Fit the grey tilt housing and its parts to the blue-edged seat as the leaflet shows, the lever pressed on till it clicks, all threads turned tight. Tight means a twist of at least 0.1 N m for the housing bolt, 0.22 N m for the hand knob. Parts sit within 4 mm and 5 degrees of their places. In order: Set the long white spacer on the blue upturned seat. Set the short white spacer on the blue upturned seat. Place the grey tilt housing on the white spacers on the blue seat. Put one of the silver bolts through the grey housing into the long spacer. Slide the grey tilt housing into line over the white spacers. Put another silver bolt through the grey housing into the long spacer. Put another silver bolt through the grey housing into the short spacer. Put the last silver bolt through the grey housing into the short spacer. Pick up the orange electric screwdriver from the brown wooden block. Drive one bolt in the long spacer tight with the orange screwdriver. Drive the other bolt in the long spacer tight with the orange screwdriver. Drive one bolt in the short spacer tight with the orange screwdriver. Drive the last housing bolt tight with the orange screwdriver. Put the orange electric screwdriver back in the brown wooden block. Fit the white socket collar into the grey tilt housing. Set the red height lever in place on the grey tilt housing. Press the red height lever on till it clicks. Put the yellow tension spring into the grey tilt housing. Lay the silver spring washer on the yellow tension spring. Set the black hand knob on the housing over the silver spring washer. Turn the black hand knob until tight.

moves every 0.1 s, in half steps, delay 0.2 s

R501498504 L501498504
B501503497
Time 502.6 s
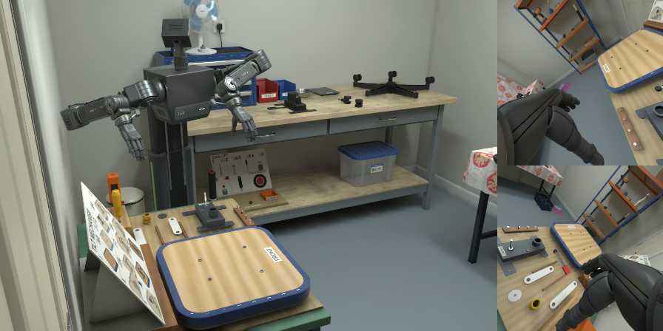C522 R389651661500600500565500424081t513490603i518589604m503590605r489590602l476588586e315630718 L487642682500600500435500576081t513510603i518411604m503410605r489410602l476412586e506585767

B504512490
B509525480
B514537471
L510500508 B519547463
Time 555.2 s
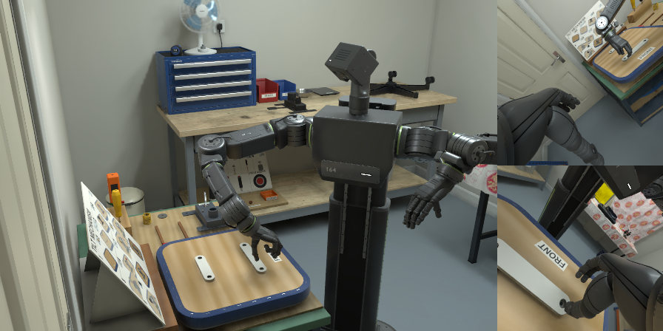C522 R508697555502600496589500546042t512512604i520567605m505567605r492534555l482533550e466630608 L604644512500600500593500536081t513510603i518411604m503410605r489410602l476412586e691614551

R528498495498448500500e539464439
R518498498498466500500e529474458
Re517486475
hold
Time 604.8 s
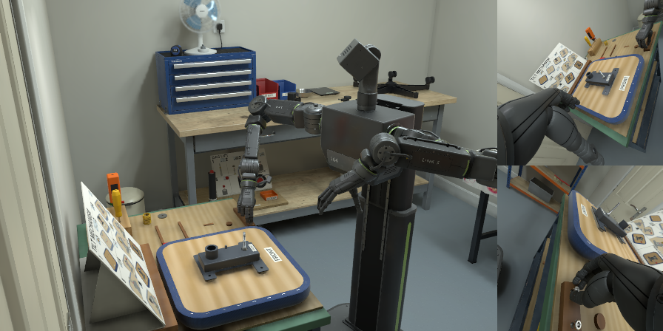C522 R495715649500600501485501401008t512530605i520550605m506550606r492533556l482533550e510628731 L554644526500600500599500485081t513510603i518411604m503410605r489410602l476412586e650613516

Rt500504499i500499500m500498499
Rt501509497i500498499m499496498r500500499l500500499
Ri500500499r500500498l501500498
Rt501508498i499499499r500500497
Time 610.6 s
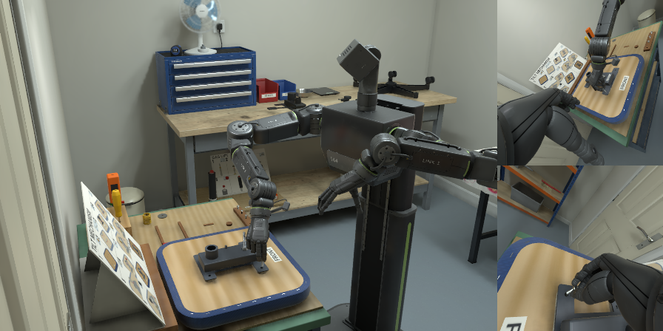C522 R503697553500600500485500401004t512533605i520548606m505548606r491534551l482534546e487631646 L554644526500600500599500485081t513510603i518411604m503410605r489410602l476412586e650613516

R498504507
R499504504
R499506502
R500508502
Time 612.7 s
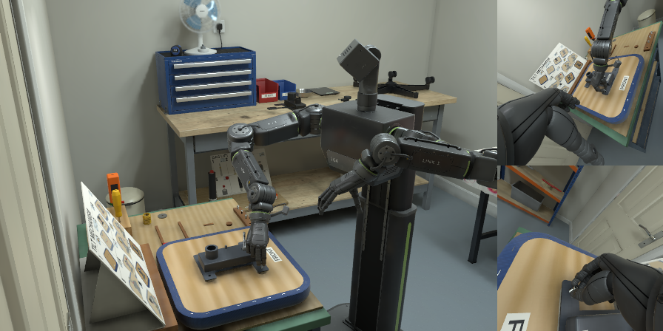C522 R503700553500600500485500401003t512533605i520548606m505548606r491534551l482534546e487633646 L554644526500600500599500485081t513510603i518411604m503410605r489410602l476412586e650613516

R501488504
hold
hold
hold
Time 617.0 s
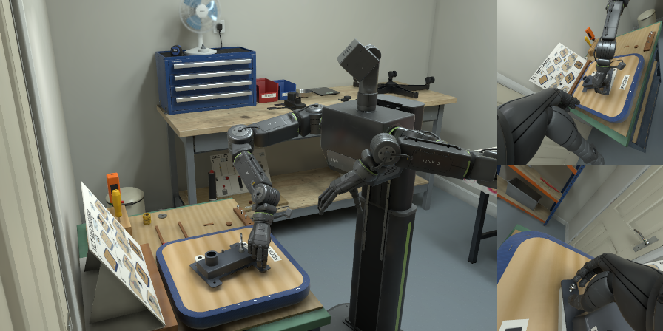C522 R504701553493600496485495401021t512523605i520556605m505556605r491534555l482533550e487635647 L554644526500600500599500485081t513510603i518411604m503410605r489410602l476412586e650613516

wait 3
R501494504t500495499i500504500m500504500
R501488504t500490499i500510500m500510500
R501472504t500485500i500515500m500515500
R500454502t501482500i500517500m500517500
R500432502t501481500i500518500m500518500e493456506
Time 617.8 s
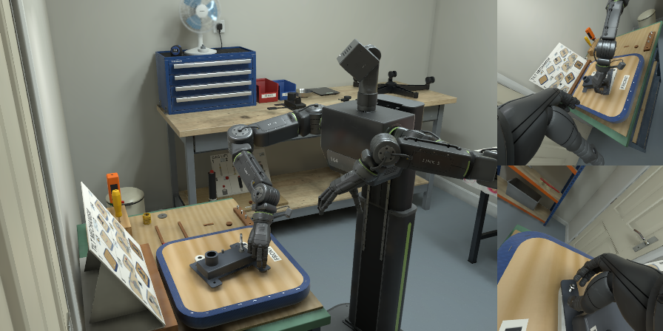C522 R504701553493600496485495401033t512517604i520562606m505562605r491534555l482533550e487634647 L554644526500600500599500485081t513510603i518411604m503410605r489410602l476412586e650613516

R499418502t500481499i500516500m500518500e493446506
R495414505500496500500t500486498i500512499m500514500e494442508
R489418507500490500500i500507499e495446514 Le496496499
R477434508501480498500i500503499
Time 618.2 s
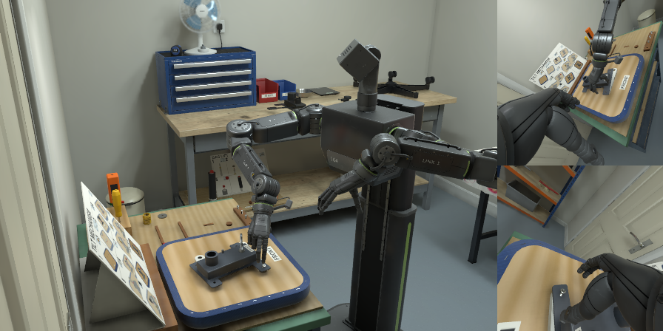C522 R503690553493600496485495401078t513494604i520584606m505584606r491534555l482533550e486626648 L554644526500600500599500485081t513510603i518411604m503410605r489410602l476412586e650613516

R465454510503470497500t500499500
R453470511505462497500
R447478511503456497500
R445484511503454495500
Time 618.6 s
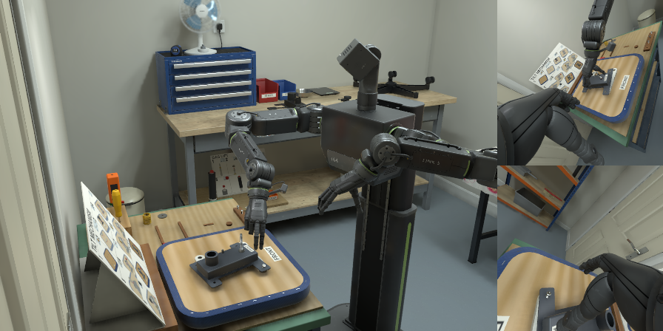C522 R500680554494600496497496400081t513489603i520589604m505589605r491534555l482533550e485620651 L554644526500600500599500485081t513510603i518411604m503410605r489410602l476412586e650613516

R443486512503452495500
R446494513503452495500
R446500513503450495500
R448514513503452495500
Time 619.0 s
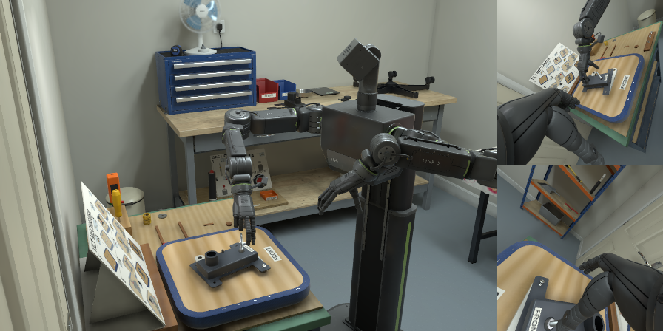C522 R491677556498600498522498403081t513489603i520589604m505589605r491534555l482533550e485624653 L554644526500600500599500485081t513510603i518411604m503410605r489410602l476412586e650613516

R451524512503454497500
R461536509501462498500
R471542509501472498500
R483538506502482500500
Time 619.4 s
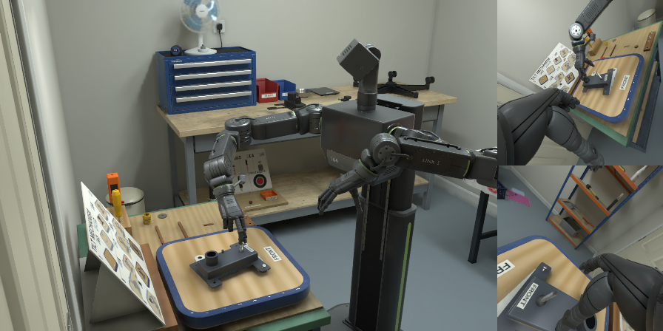C522 R482680557501600500547499412081t513489603i520589604m505589605r491534555l482533550e486631648 L554644526500600500599500485081t513510603i518411604m503410605r489410602l476412586e650613516

R491530506
hold
R499508504
hold
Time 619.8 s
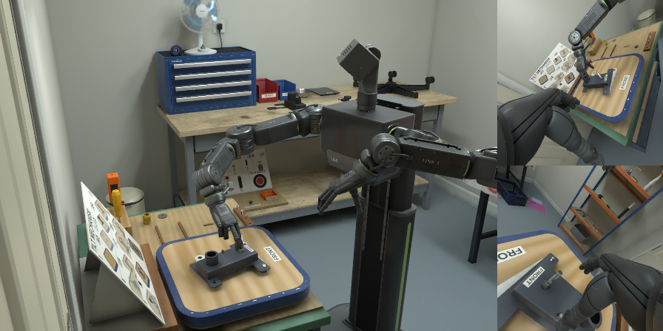C522 R479686558502600501556500417081t513489603i520589604m505589605r491534555l482533550e488634645 L554644526500600500599500485081t513510603i518411604m503410605r489410602l476412586e650613516

hold
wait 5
R500508502
R500520502
R500540500e507514488
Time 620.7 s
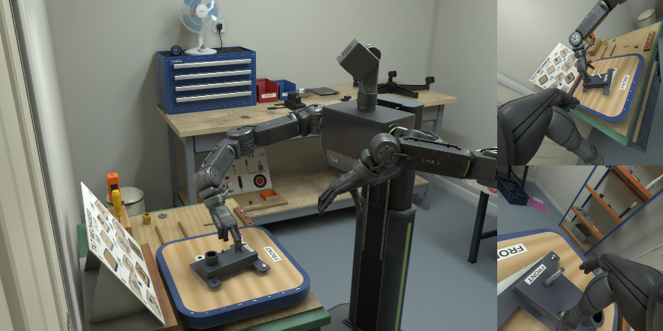C522 R479687558501600501556500417081t513489603i520589604m505589605r491534555l482533550e488635645 L554644526500600500599500485081t513510603i518411604m503410605r489410602l476412586e650613516

R498554500
R498560500
R498558500
R500544502
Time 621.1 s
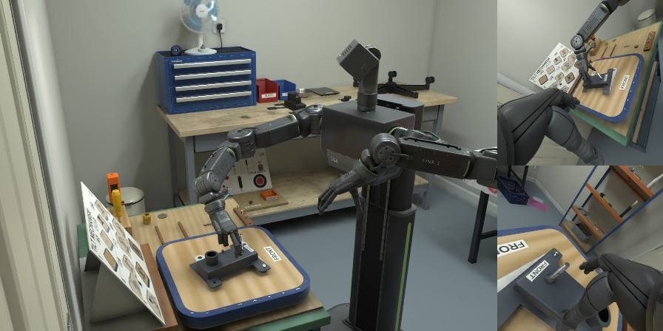C522 R479693558502600501556500417081t513489603i520589604m505589605r491534555l482533550e489638643 L554644526500600500599500485081t513510603i518411604m503410605r489410602l476412586e650614516

R500530502498500500500
hold
hold
hold
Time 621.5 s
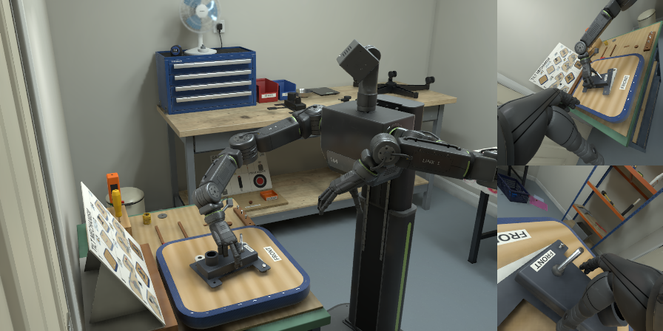C522 R478701558502600501556500417081t513489603i520589604m505589605r491534555l482533550e491641642 L554644526500600500599500485081t513510603i518411604m503410605r489410602l476412586e650614516

hold
Rt500505501i500493501m500495500
hold
hold
Rt500507501i500496500m500495500
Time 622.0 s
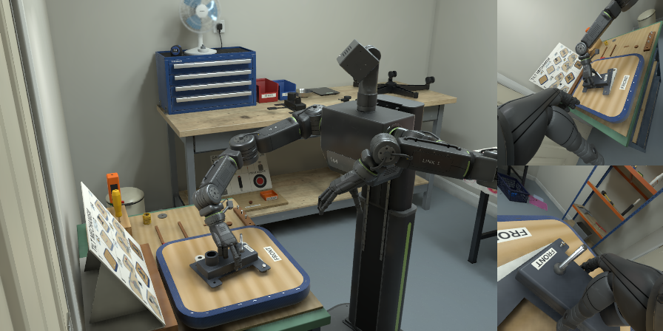C522 R478701558502600500556499417079t513493604i520583606m505586605r491534555l482533550e491641642 L554644526500600500599500485081t513510603i518411604m503410605r489410602l476412586e650614516

Rt500506500i500495500
Rt500502500i499500500m500495500
Rt500499500i500501500m500495500
Rt500502501i500499500m501500500
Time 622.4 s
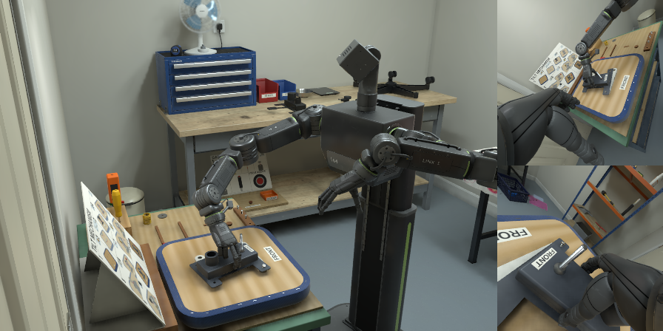C522 R478701558502600500556499417073t513496604i520581605m505581605r491534555l482533550e491642642 L554644526500600500599500485081t513510603i518411604m503410605r489410602l476412586e650614516

Rt500524501i500488501m500492500r500500499l500500499
Rt502544495i499478500m500482498r500500497l500500498
Rt504557486i498471498m499473495
Ri498470498m499473495l501500498
Rt504553486r500500498l501500498
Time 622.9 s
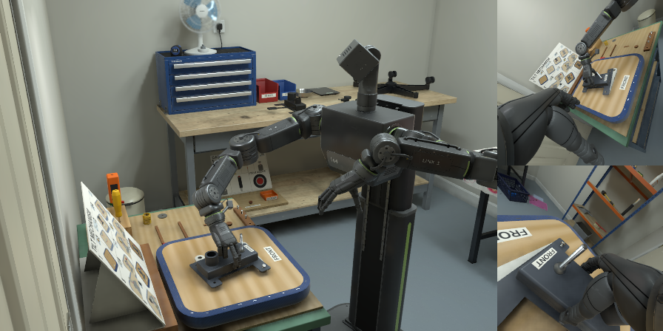C522 R478701558502600500556499417068t513500605i520580605m505580605r491534553l482533548e491641642 L554644526500600500599500485081t513510603i518411604m503410605r489410602l476412586e650614516

Rr500500498
Rr500500498l500500498
hold
Rr500500498l500500498
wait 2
R502498501500502500500r500501498l500501499
R503500503
R501500504500504500500
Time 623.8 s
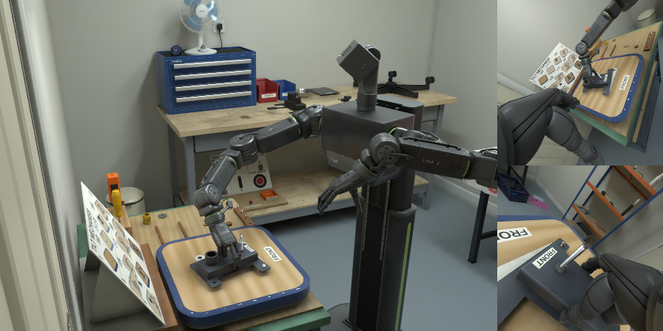C522 R478701558502600500556499417068t513500605i520580605m505580605r492534549l482533544e490642642 L554644526500600500599500485081t513510603i518411604m503410605r489410602l476412586e650614516

R501500506500504500500
R499500506500504500500
R500500508500506500500
R498500509
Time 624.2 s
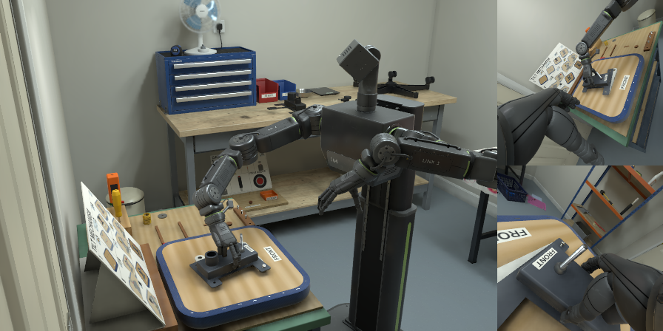C522 R478701558502600500554499416068t512500605i520580605m505581605r492534548l482534544e490642643 L554644526500600500599500485081t513510603i518411604m503410605r489410602l476412586e650614516

R498500509500506500500
R498500509500506500500
R498500511500506500500
R497500511500506500500
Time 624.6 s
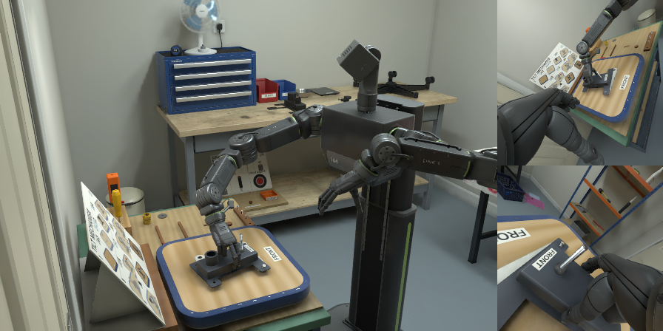C522 R478701558502600500552499415068t510501605i520581605m505581605r492534548l482534544e490641644 L554644526500600500599500485081t513510603i518411604m503410605r489410602l476412586e650614516

Rt508552487m499471495r500501499l500501499
R498500509500504500500
hold
Rt509552486i497469498r500501500
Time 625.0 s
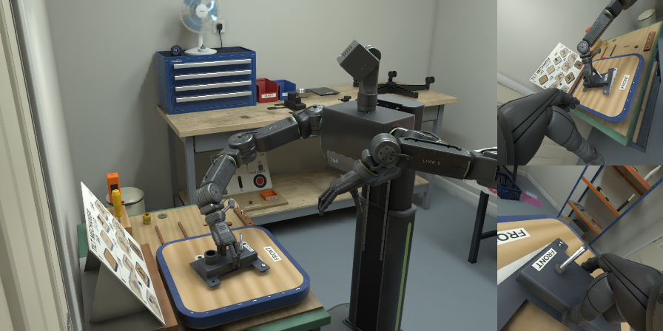C522 R478701559502600500550499414068t510501605i520581605m505581605r492535547l482535543e489641646 L554644526500600500599500485081t513510603i518411604m503410605r489410602l476412586e650614516

hold
hold
R499500504
hold
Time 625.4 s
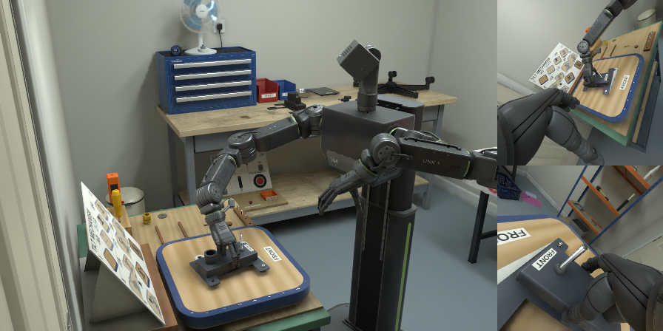C522 R478701560502600500550499413068t511501605i520581605m505581605r492536547l482535543e489641646 L554644526500600500599500485081t513510603i518411604m503410605r489410602l476412586e650614516

hold
R499500504500504502500
hold
R498500507500506500500
R498500507500506500500t509552486
R498500507500506500500
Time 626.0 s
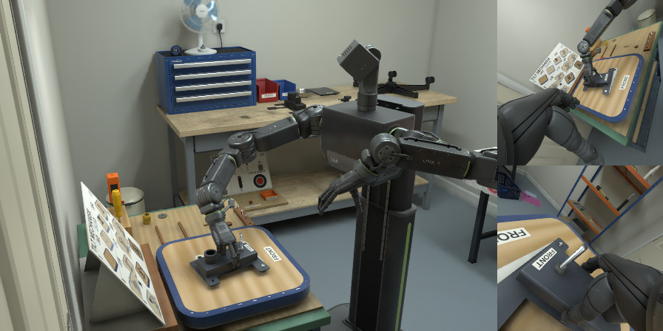C522 R478701560502600500550499413068t512501605i520581605m505581605r492536547l482535543e489641646 L554644526500600500599500485081t513510603i518411604m503410605r489410602l476412586e650614516

R498500507500506500500
R498500507500506500500
R497500505500506500500
R499496504500506500500
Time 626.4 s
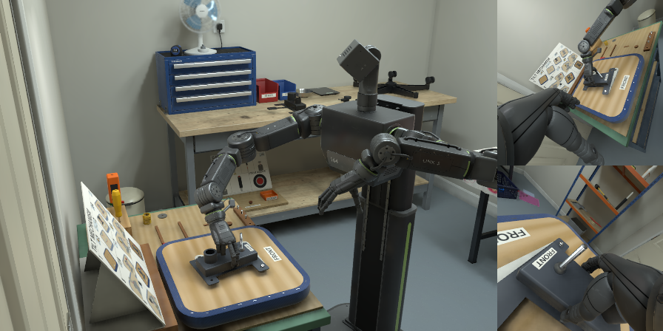C522 R477701560502600500548499412068t513500605i520581605m505581605r492536547l482535543e488641648 L554644526500600500599500485081t513510603i518411604m503410605r489410602l476412586e650614516

R499496504500506500500
R499498504500506500500
hold
hold
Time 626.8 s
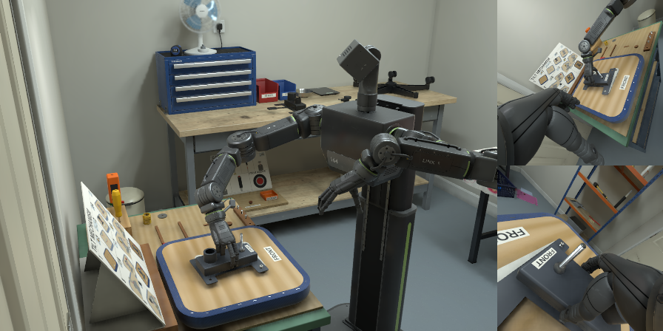C522 R477701561502600500546499411068t513500605i520581605m505581605r492536547l482535543e488641648 L554644526500600500599500485081t513510603i518411604m503410605r489410602l476412586e650614516

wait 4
R500496502500502500500
R502496501
R505496503
R506496507500506500500
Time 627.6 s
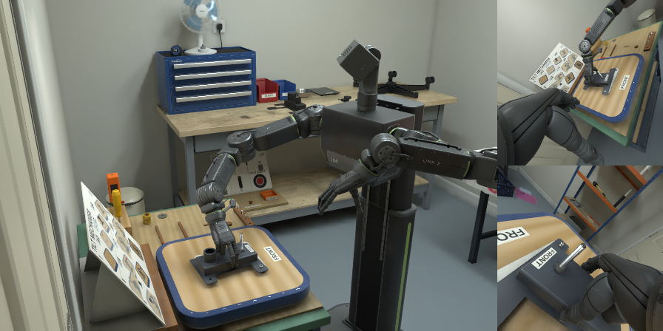C522 R477701561502600500546499411068t513500605i520580605m505580605r492536547l482535543e488641648 L554644526500600500599500485081t513510603i518411604m503410605r489410602l476412586e650614516

R507496511500508500500
R505496513500510500500
R505496513
R505496513500508500500
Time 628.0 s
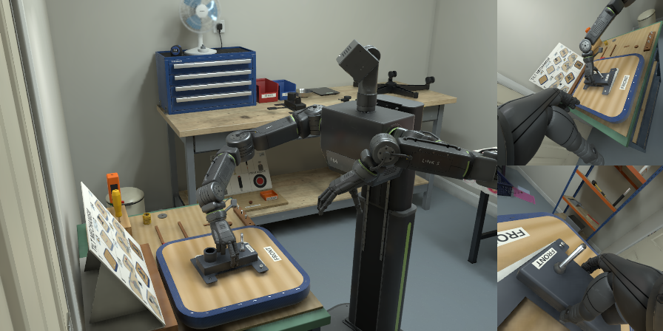C522 R478701562502600500543499410068t514500605i520580605m505580605r492536547l482535543e487641651 L554644526500600500599500485081t513510603i518411604m503410605r489410602l476412586e650614516

R505496513500508500500
R505496511500510500500
R505496511500510500500t504552486m500473495
R504496509
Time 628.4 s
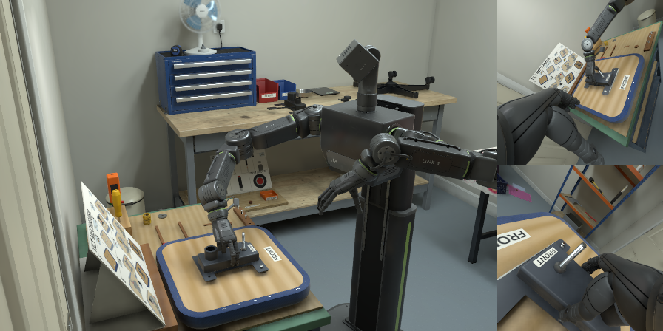C522 R478701563501600500539499408068t515500605i519581605m505580605r492536547l482535543e486640653 L554644526500600500599500485081t513510603i518411604m503410605r489410602l476412586e650614516

R504496507500506498500
hold
hold
R501498504
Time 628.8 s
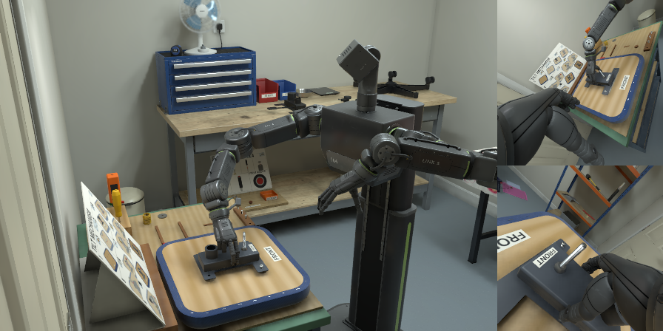C522 R479701564502600500536499407068t514500605i519581605m505580605r492536547l482535543e486640655 L554644526500600500599500485081t513510603i518411604m503410605r489410602l476412586e650614516

hold
Rt504552487i499469498
hold
hold
R503498503500500500500
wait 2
R501496504
R501494504t503552487
R501492504
R501490504
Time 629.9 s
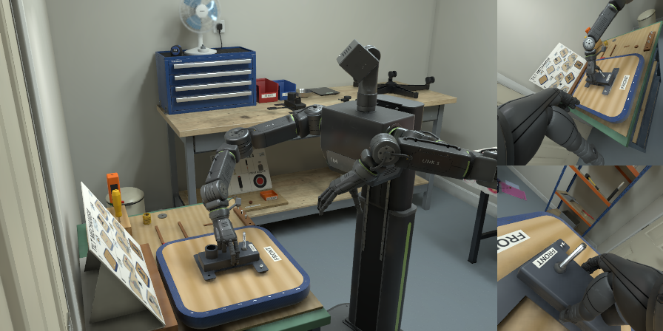C522 R479701564502600500536499407068t514500605i520581605m505580605r492536547l482535543e486640655 L554644526500600500599500485081t513510603i518411604m503410605r489410602l476412586e650614516

hold
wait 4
R503490503
R503488503e499488494
R503488503500498500500t502552487e501492494
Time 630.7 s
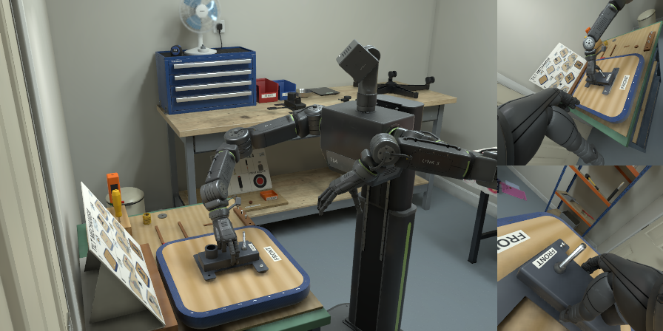C522 R479701564502600500536499407068t514500605i520580605m505580605r492536547l482535543e486640655 L554644526500600500599500485081t513510603i518411604m503410605r489410602l476412586e650614516

Re500492492
R502490501
hold
hold
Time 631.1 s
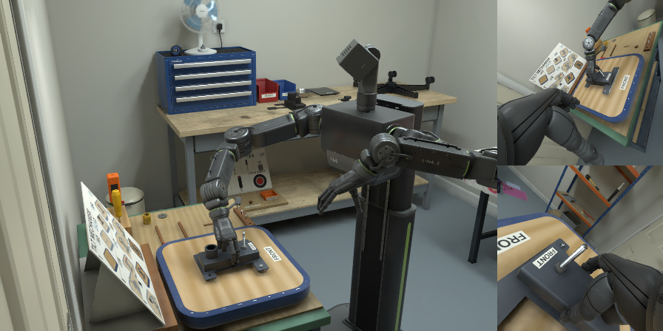C522 R479701564502600500537499407068t513500605i520580605m505580605r492536547l482535543e486638655 L554644526500600500599500485081t513510603i518411604m503410605r489410602l476412586e650613516

hold
hold
R501490504
hold
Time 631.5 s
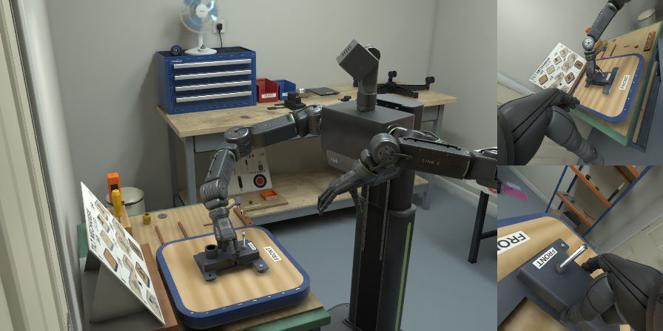C522 R479701564502600500537499407068t513500605i520580605m505580605r492536547l482535543e486638655 L554644526500600500599500485081t513510603i518411604m503410605r489410602l476412586e650613516

R501492506
hold
R501496506
R501498504
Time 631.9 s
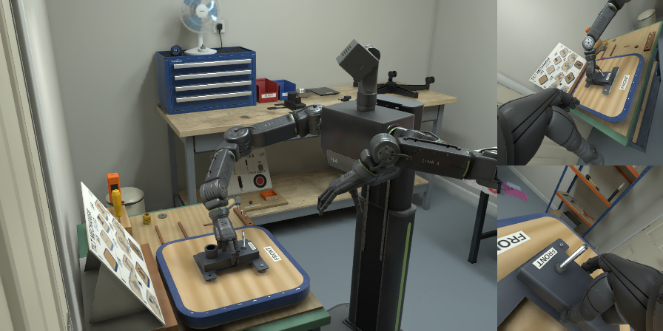C522 R479701564502600500537499407068t512500604i520580605m505580605r492536547l482535543e486638655 L554644526500600500599500485081t513510603i518411604m503410605r489410602l476412586e650613516

R501500504
R500500502
hold
R503498503
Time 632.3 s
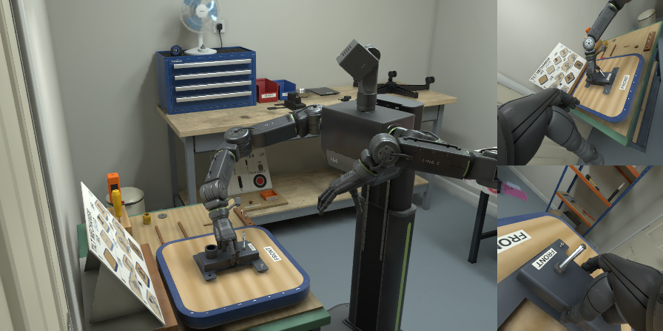C522 R479701564502600500537499407068t512500604i520580605m505580605r492536547l482535543e486639655 L554644526500600500599500485081t513510603i518411604m503410605r489410602l476412586e650613516

hold
hold
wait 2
R501496504
R501492504
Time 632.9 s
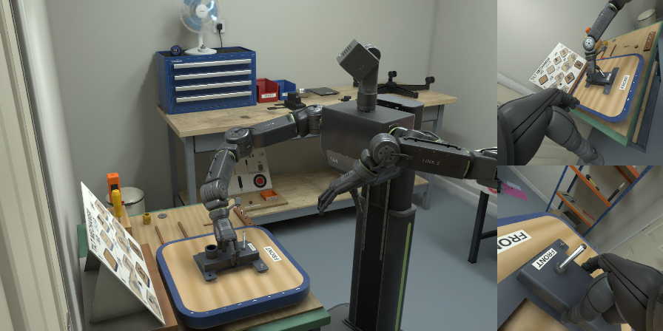C522 R479701565502600500537499407068t512500604i520580605m505580605r492536547l482535543e486639655 L554644526500600500599500485081t513510603i518411604m503410605r489410602l476412586e650613516

R503490503
R503490503500502500500
hold
Rt505552487
R502492501
R502494501
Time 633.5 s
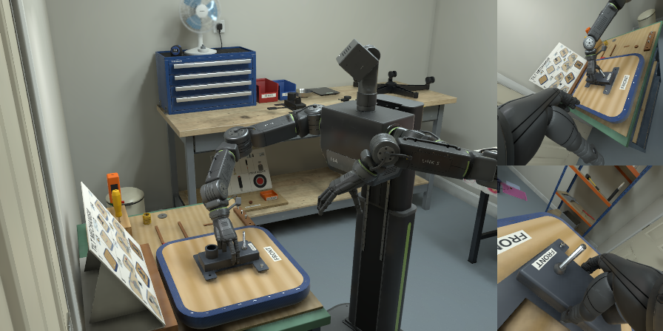C522 R479701565502600500536499407068t512500604i520580605m505580605r492536547l482535543e486639656 L554644526500600500599500485081t513510603i518411604m503410605r489410602l476412586e650613516

R502498501
hold
R503498503
hold
hold
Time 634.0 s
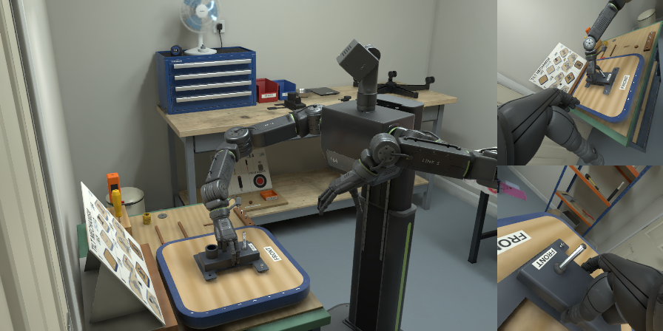C522 R479701565502600500536499407068t512500604i520580605m505580605r492536547l482535543e486639655 L554644526500600500599500485081t513510603i518411604m503410605r489410602l476412586e650613516

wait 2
Rt502528498i499484501m500485499
Rt499500500i500500501m500499500
Rt500499500i500501500m500501500
Rt500499500i500501500m500502500
Rt500499500i500501500m500502500
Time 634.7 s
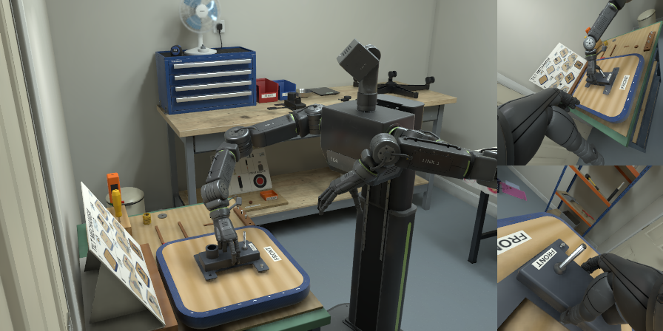C522 R479701565502600500536499407072t512498604i520582605m505582605r492536547l482535543e486639655 L554644526500600500599500485081t513510603i518411604m503410605r489410602l476412586e650613516

Rt500499500i500503500m500503500
Rt501492499i500508499m500507500r500500501l500499503
Ri500506499m500506500r500498505
Ri500503499r500499504l500498505
Rt500499500l500500503
